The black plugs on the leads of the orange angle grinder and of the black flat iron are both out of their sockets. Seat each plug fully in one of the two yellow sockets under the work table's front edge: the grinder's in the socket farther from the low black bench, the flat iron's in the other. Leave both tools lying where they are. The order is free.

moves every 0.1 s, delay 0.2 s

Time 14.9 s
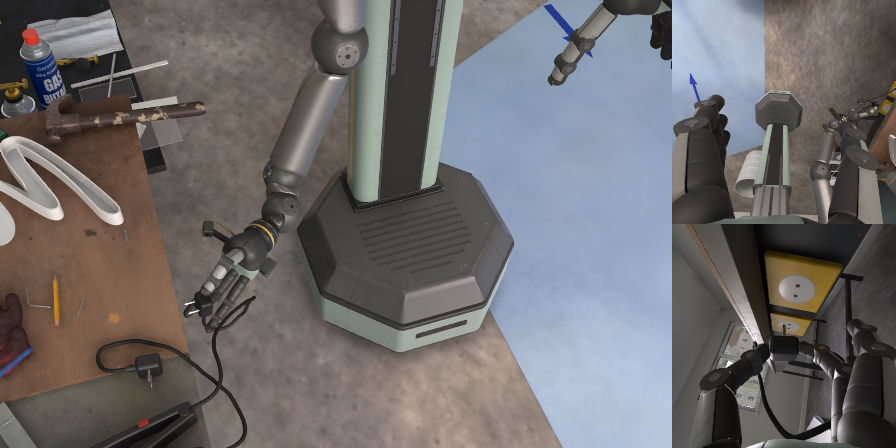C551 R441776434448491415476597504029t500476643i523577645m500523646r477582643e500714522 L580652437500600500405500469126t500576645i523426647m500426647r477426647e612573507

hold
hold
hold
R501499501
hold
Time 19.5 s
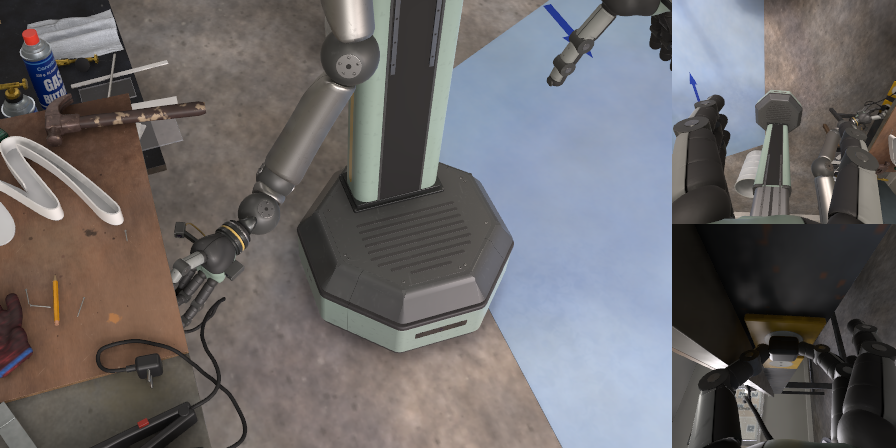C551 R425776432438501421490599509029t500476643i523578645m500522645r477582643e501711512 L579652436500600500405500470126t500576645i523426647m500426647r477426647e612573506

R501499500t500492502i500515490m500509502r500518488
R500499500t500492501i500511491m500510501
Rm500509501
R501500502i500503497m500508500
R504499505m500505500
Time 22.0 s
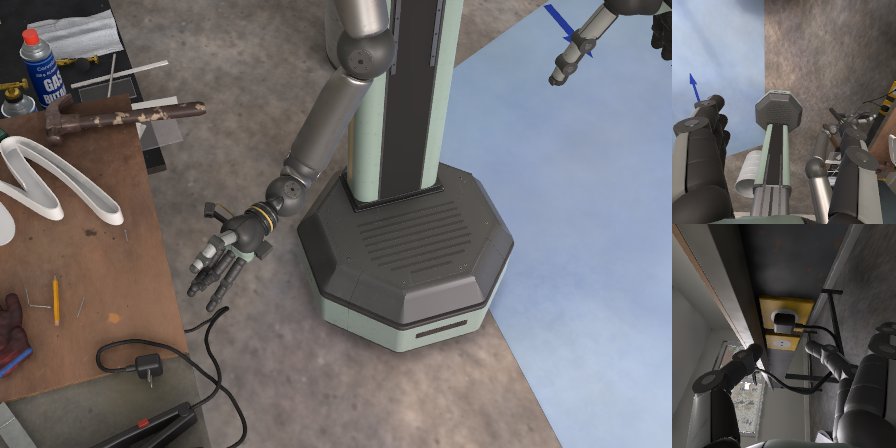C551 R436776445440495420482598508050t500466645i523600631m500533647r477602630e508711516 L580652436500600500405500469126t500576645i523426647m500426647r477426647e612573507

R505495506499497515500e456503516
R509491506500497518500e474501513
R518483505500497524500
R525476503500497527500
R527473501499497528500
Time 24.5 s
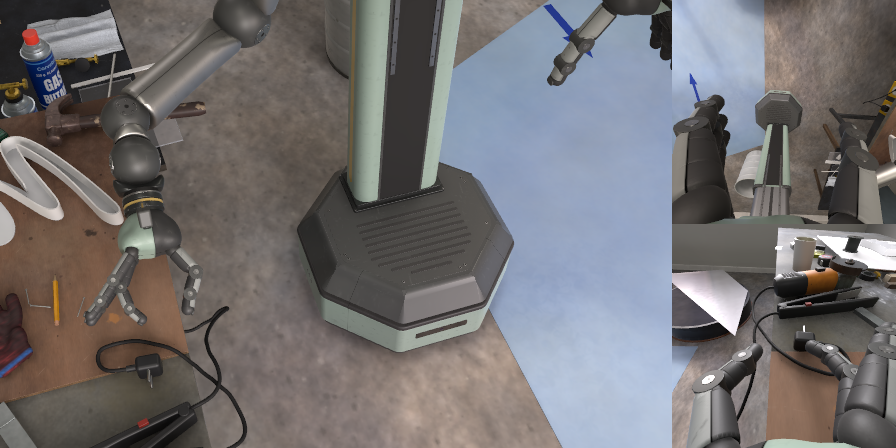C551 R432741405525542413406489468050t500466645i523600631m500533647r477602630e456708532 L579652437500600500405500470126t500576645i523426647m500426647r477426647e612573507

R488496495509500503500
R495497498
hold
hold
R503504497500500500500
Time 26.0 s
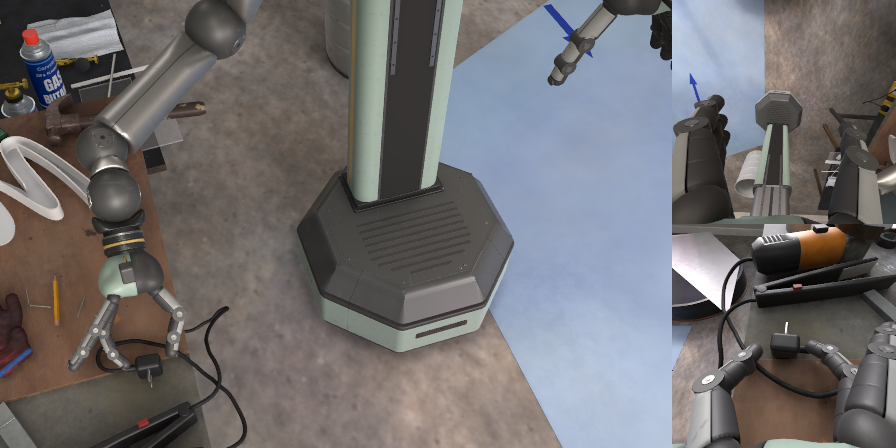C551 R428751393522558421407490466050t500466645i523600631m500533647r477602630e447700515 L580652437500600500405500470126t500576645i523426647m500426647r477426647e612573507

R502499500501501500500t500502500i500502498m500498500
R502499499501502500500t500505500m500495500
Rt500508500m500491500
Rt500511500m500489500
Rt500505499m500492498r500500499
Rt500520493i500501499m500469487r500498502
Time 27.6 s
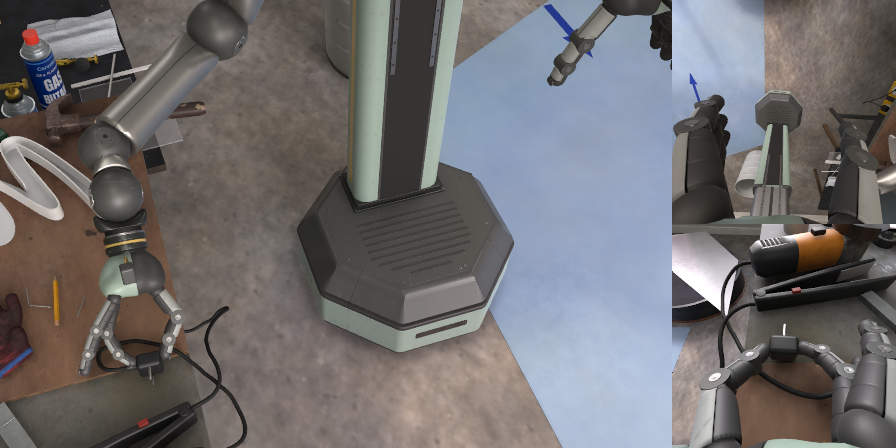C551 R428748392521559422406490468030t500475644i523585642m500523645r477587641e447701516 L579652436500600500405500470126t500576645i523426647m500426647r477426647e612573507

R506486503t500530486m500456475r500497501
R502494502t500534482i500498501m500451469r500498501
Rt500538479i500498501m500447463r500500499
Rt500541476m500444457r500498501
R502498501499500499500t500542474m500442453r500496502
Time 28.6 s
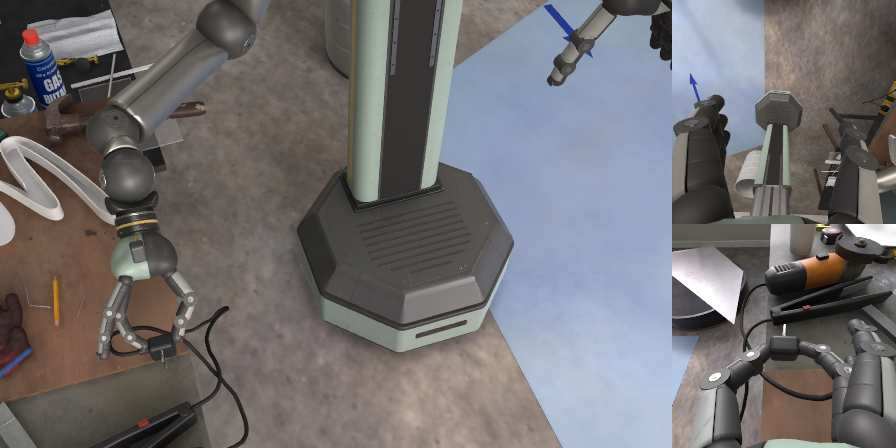C551 R435740394523553418405494469029t500477643i523578645m500523645r477581644e452704520 L579652436500600500405500470126t500576645i523426647m500426647r477426647e612573507

R548495517484503480500
R544500516485504478500
R540507515486504477500r500499500
R531515513487505476500
R521522511488506475500
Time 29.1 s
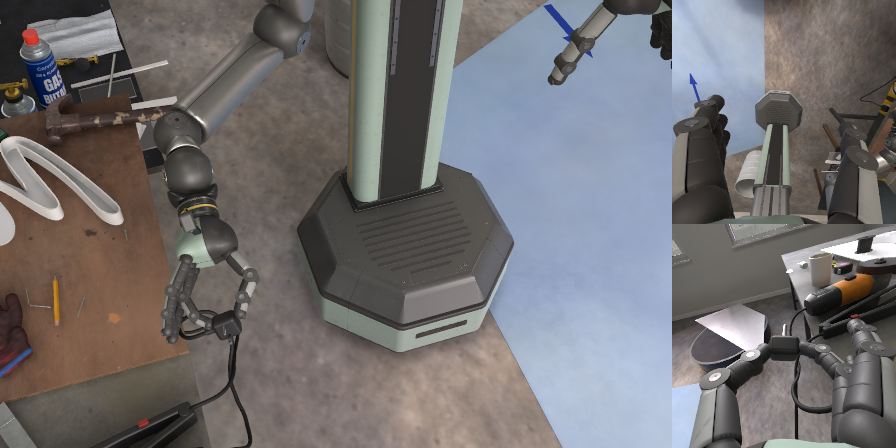C551 R458737401529523407405518474029t500477643i523578645m500523645r477582644e475714532 L580652437500600500405500470126t500576645i523426647m500426647r477426647e612573507

R512528509490508474500r500497501
R505531507491509474500
R497531506493511476500
R492531505494513476500
R487529504495515477500
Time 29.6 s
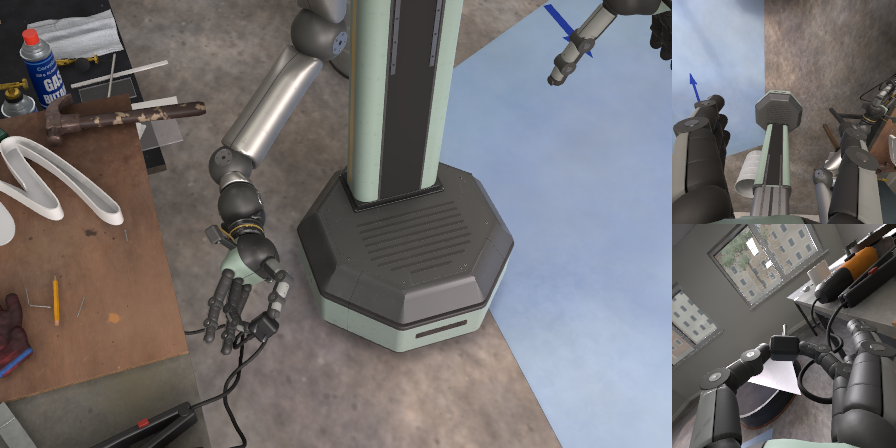C551 R468749406519490402419555479029t500477643i523578645m500523645r477580644e488715531 L580652437500600500405500470126t500576645i523426647m500426647r477426647e612573507

R483526503496516478500
R481523503498517479500
R479521502499519480500
R478519502500520480500
R478517502500519480500
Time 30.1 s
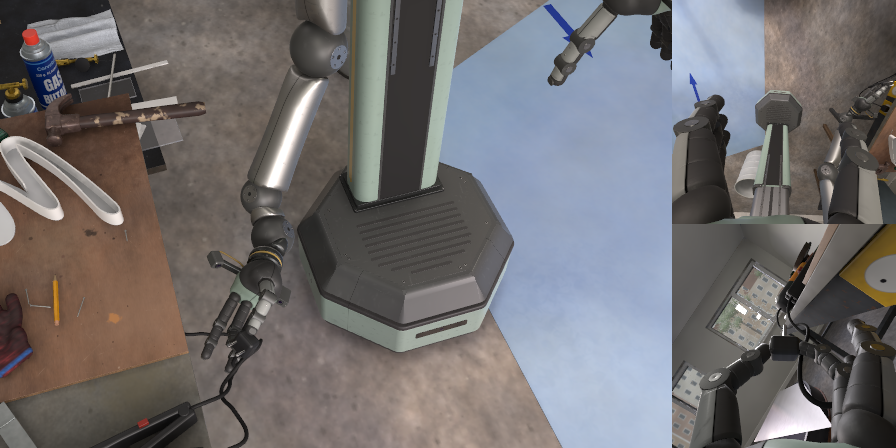C551 R459764408484480403444583492029t500477643i523578645m500523645r477581644e489714519 L580652437500600500405500469126t500576645i523426647m500426647r477426647e612573507

R481514503500517482500
R484511504500515484500t500540476m500443456r500496502
R488508504500513487500t500535481i500496501m500448465r500493503
R491505503500510490500t500531486i500494502m500453473r500493503
R495502502500506494500t500525490m500460480r500493503
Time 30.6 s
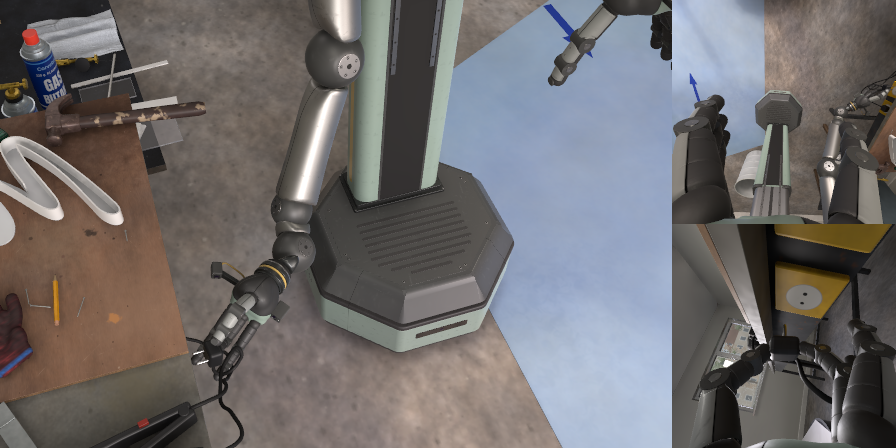C551 R448774409448491415476597505029t500477643i523578645m500523645r477581644e496711510 L580652436500600500405500469126t500576645i523426647m500426647r477426647e612573507

Rt500520493i500498501m500467486r500495502
Ri500502500r500498501
Ri500504499
Rr500501500
R499497499501501498500
R497498499502502496500
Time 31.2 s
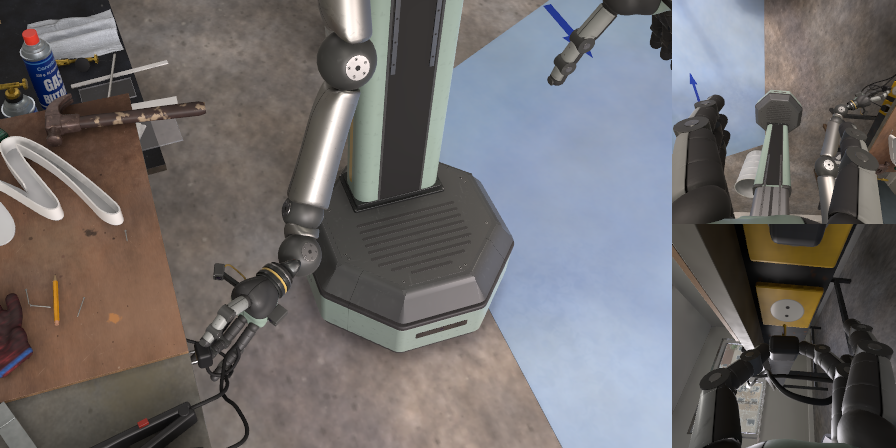C551 R445776410440497420486599507030t500476644i523575647m500523646r477576646e500710508 L580652437500600500405500470126t500576645i523426647m500426647r477426647e612573507

R494499499502502496500
R490499498i500502499
R487498497
R487498497
R490498498
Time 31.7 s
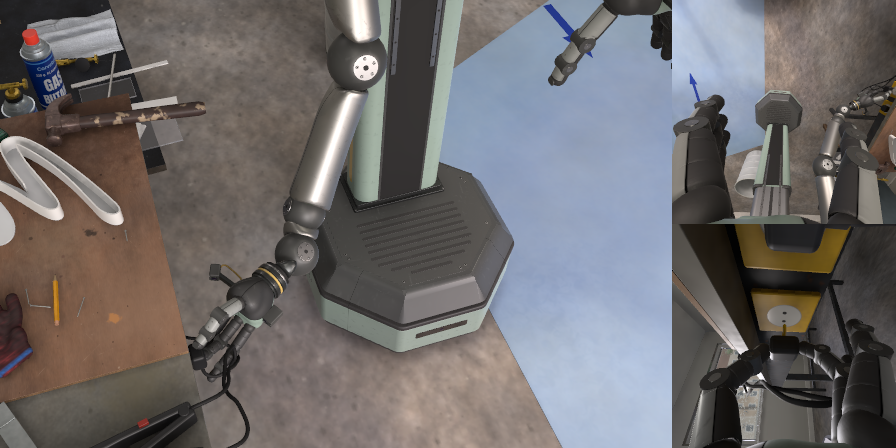C551 R442776409438502422491599510030t500476644i523576646m500523646r477578645e503709506 L580652437500600500405500470126t500576645i523426647m500426647r477426647e612573507

R494498499
R496498499
R495498499
R493498498t500524491m500464483
R491498498t500528488m500458478
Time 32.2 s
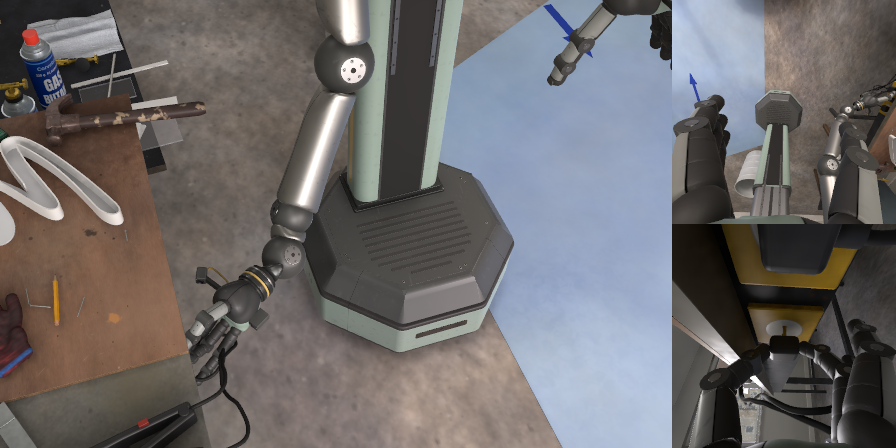C551 R437776407438502422491599510030t500476644i523578645m500523646r477578645e499709505 L580652437500600500405500470126t500576645i523426647m500426647r477426647e612573507

Rt500532485m500453472
Rt500536481m500449466
Rt500540477m500445459
Rt500543473m500442452
R493498498
R492498497t500542474
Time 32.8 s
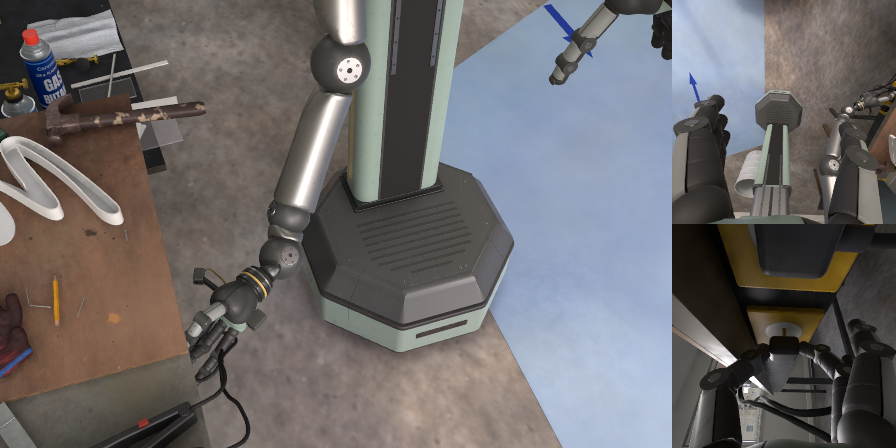C551 R436776407438502421491599510029t500476643i523578645m500523645r477578645e497709504 L580652437500600500405500469126t500576645i523426647m500426647r477426647e612573507

R490498497r500499500
R487498496
R483498495
R480498494
R478497493
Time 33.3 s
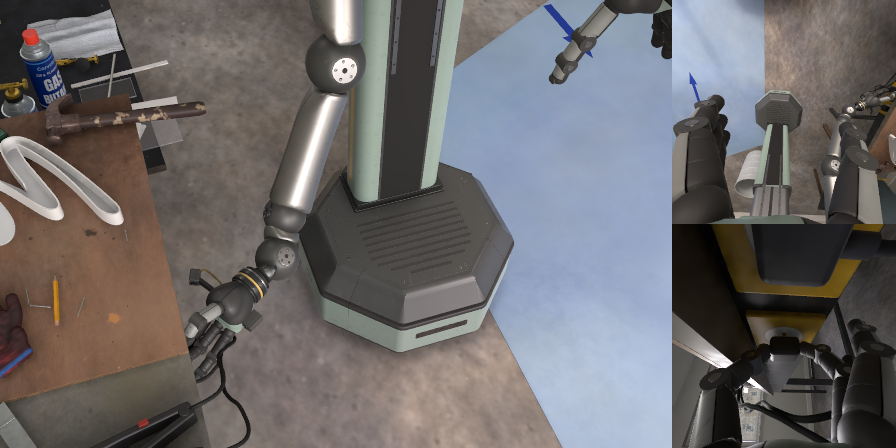C551 R434776406439502421491599510029t500477643i523578645m500523645r477578645e495709504 L580652437500600500405500469126t500576645i523426647m500426647r477426647e612573507

R476497492m500442454
R478498493 L497500500
R477497494 L496500500
hold
hold
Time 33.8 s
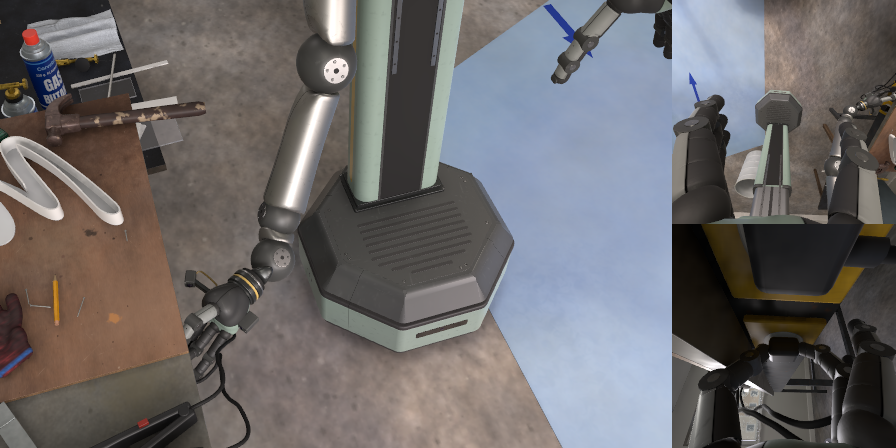C551 R433776406439501421491599509029t500476643i523578645m500522644r477578645e490708503 L581652437500600500405500470126t500576645i523426647m500426647r477426647e612573507

L496499499
hold
R483497495500501500500 L498499500
R489497497
R496497499
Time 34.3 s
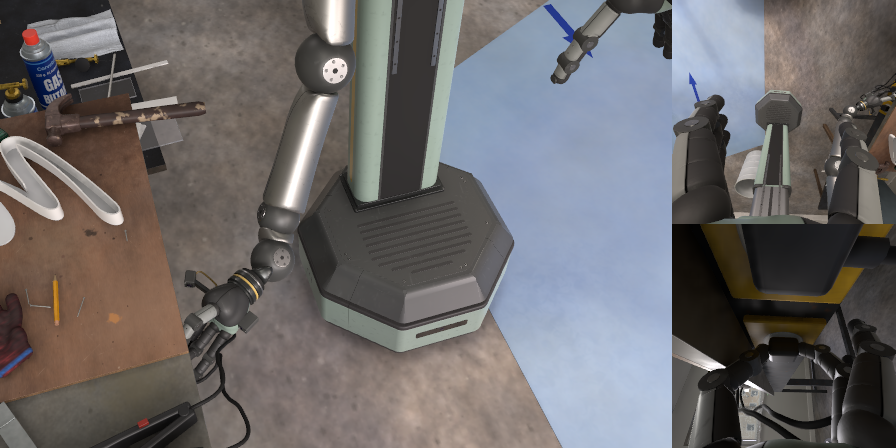C551 R433776406439501421491599509029t500476643i523578645m500522644r477578645e490709503 L581652437500600500405499470126t500576645i523426647m500426647r477426647e612573506

R501497501t500542475m500444456 L497499500
Rt500533485i500507497m500453472r500506497
Rt500511497i500514492m500481494r500517491
R500498501t500494502i500523485m500505502r500518489
Rt500492502i500518488m500509502r500517488
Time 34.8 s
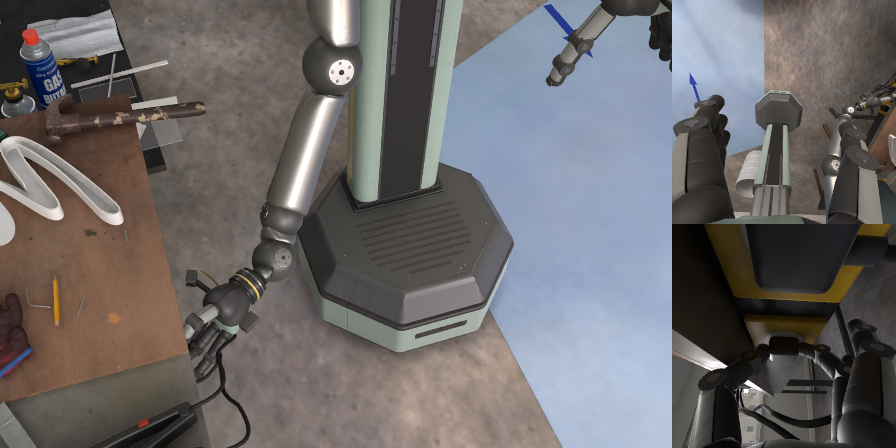C551 R433776406438502421491599509029t500476643i523579645m500522644r477579644e494709504 L579652436500600500405500470126t500576645i523426647m500426647r477426647e612573506

Rt500491502i500513490m500510502r500511491
R500499500t500492501m500509501r500510491 L500500501
R500498502t500493501m500507501r500509491 L499500501
R502498504t500494500i500503497
R506498508i500503497m500501500r500504496
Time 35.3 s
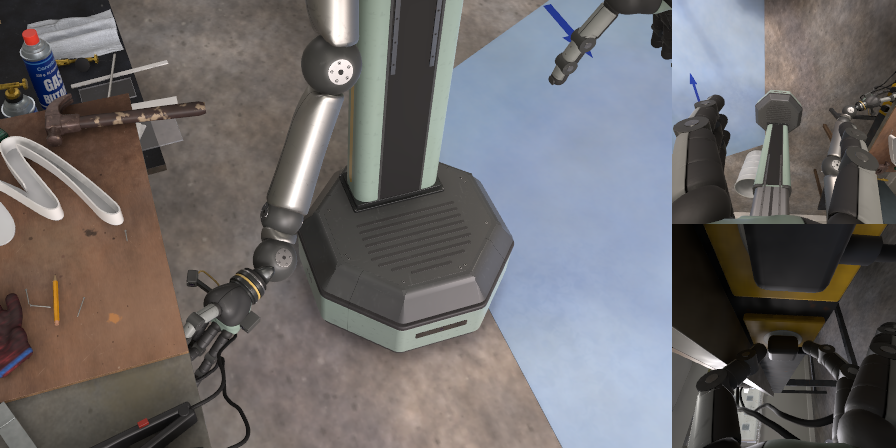C551 R433776406438501421491599509043t500470645i523601631m500530647r477599632e493709504 L580652437500600500405500469126t500576645i523426647m500426647r477426647e612573507

R510499512t500493500
R513500514t500496500r500503497
R513500515t500501500
R514499514r500504496
R513499513
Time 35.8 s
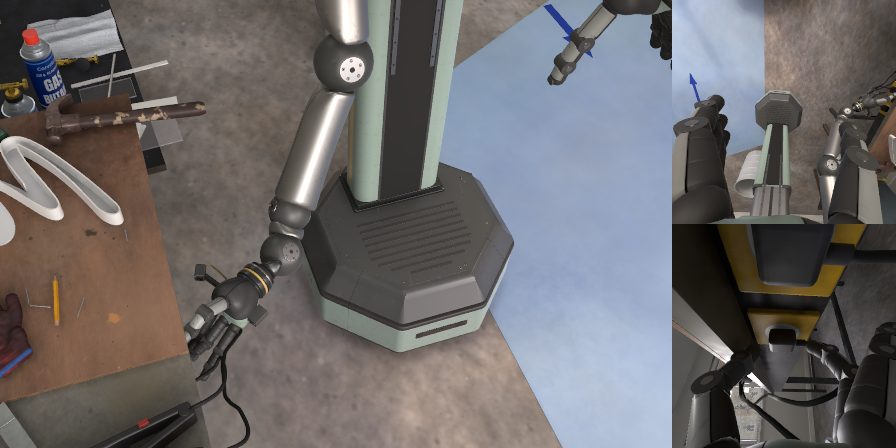C551 R438776411438501421491599509054t500462645i523600631m500534647r477601630e502710507 L580652437500600500405500469126t500576645i523426647m500426647r477426647e612573507

R508499509
Rr500504495
L501499502
Rr500505495
R501498502500500501500r500505494
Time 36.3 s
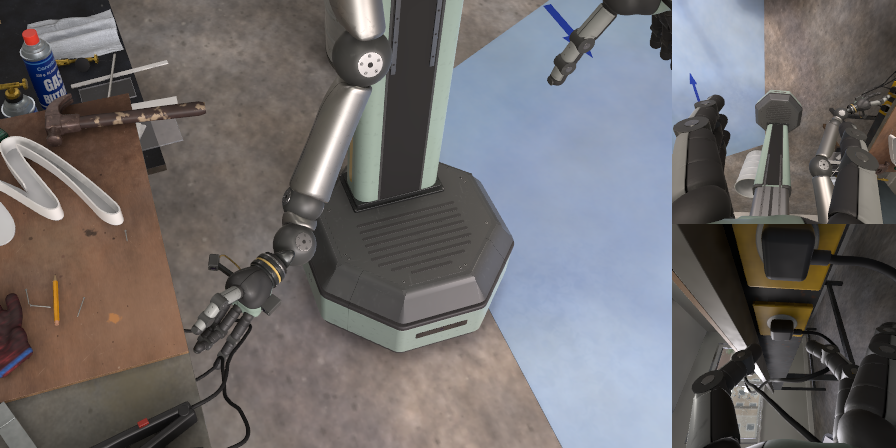C551 R442776415438501421491599509051t500465645i523600631m500533647r477602630e506710510 L579652437500600500405500470126t500576645i523426647m500426647r477426647e612573507

R503494506498499506500r500505494
R505490510496498511500r500504494
R508486515495497514500r500504494
R511481518495497516500r500505493
R515475522495497519500r500506492
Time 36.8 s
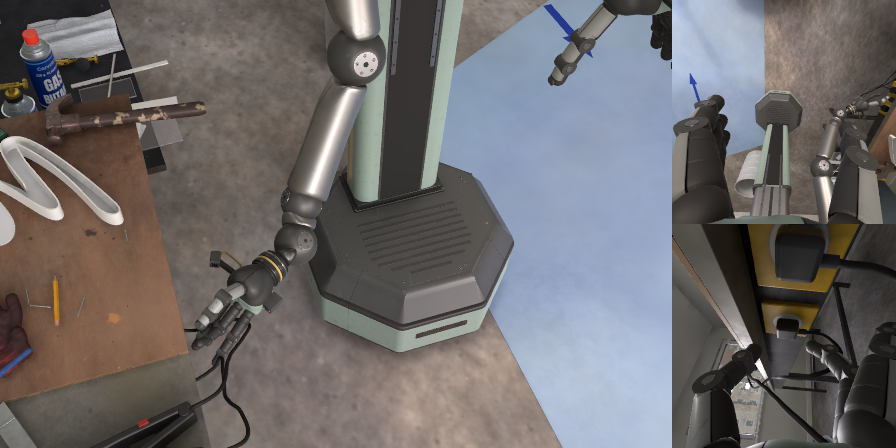C551 R443774417440492420480598505051t500465645i523600631m500533647r477603629e501712514 L580652437500600500405500469126t500576645i523426647m500426647r477426647e612573507

R517472523494497521500r500506491
R518471523494497522500r500507491
R517471523494497522500r500505494
R516472521494497521500r500500499
R515473521495497520500r500499501
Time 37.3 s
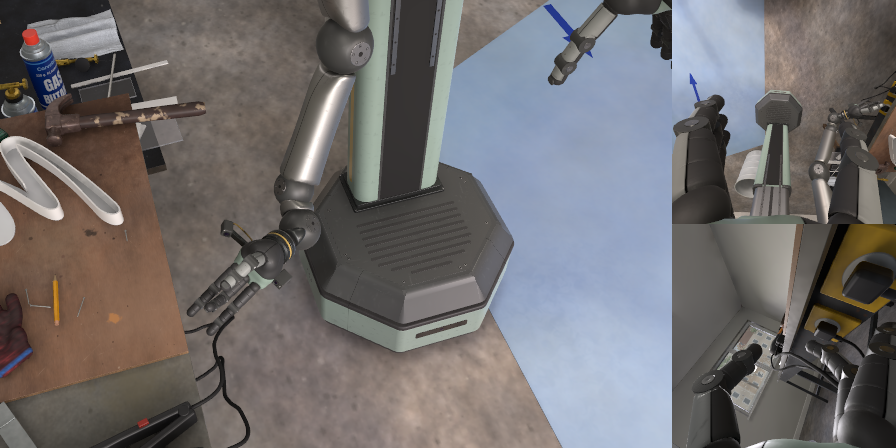C551 R451762427451468419449586497051t500465645i523600631m500533647r477606626e499714524 L580652437500600500405500469126t500576645i523426647m500426647r477426647e612573507

R514475518496497517500r500499501
R514477516496497515500
R513481513496498512500r500501499
R510484511497499509500r500501499
R506490507498499505500
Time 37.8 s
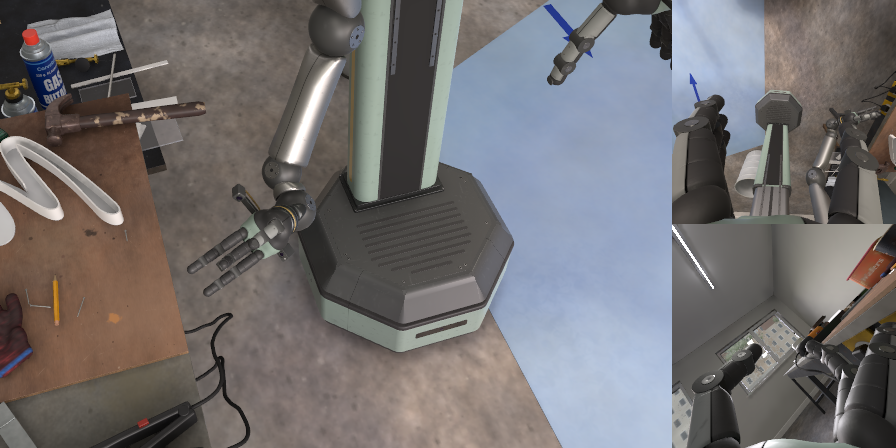C551 R459748437469448420424564488051t500465645i523600631m500533647r477603629e496715537 L579652437500600500405500470126t500576645i523426647m500426647r477426647e612573507

Rr500501499
hold
hold
hold
hold
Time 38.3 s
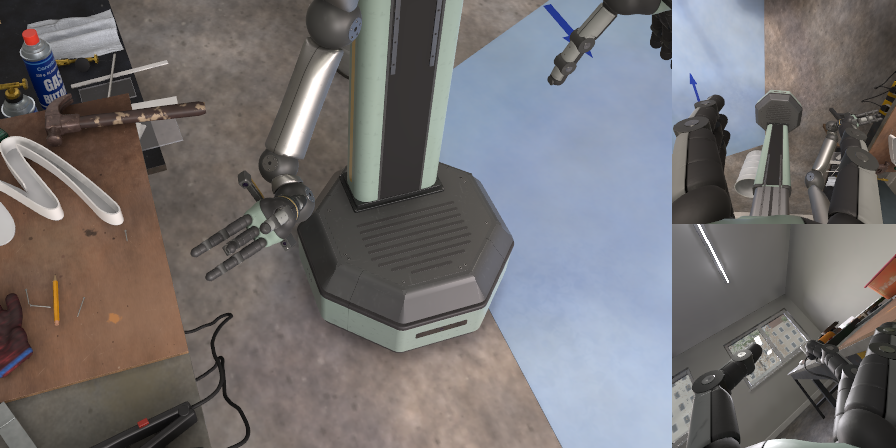C551 R462744440475443421419557485051t500465645i523600631m500533647r477602630e495715541 L580652437500600500405500469126t500576645i523426647m500426647r477426647e612573507

hold
hold
hold
hold
hold
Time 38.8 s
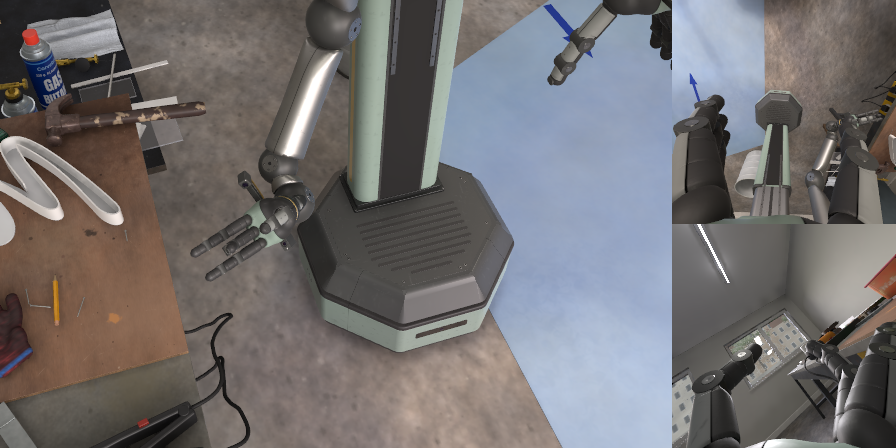C551 R462744440475443421419557485051t500465645i523600631m500533647r477602630e495715541 L580652437500600500405500470126t500576645i523426647m500426647r477426647e612573507

hold
hold
hold
hold
hold
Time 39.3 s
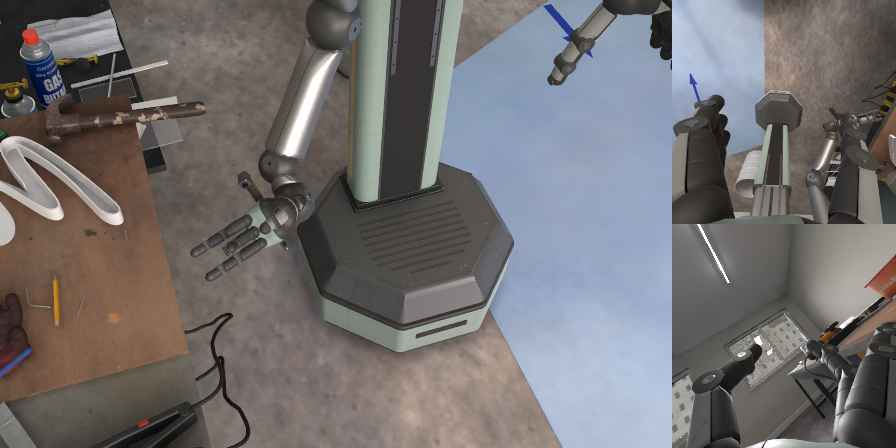C551 R462744440475443421419557485051t500465645i523600631m500533647r477602630e495715541 L580652437500600500405500470126t500576645i523426647m500426647r477426647e612573507

done
